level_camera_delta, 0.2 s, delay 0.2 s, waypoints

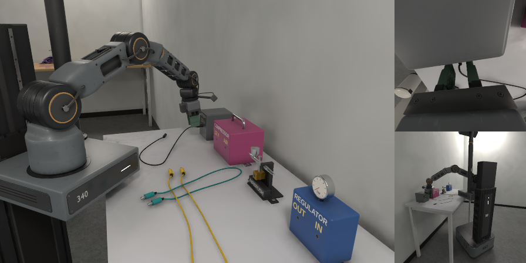R -15 397 1259, 14 99 4, 29 0 -96, 26. Base. Camera 469, 0 33 94, 100 0 0

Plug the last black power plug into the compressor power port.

R440470490500477500503 B500500500
